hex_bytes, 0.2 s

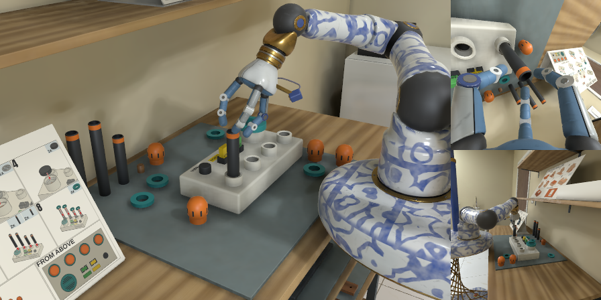R 12 407 939, -49 81 -33, -66 -59 -47, 46, tips 0 -43 147, 22 11 149, -22 11 149. Base. Camera 1433, -1 45 89, 100 2 0

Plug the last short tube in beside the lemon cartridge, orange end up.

6DB88783685D76F8CA83E8007E180086B8477ED79A8487EB800800800
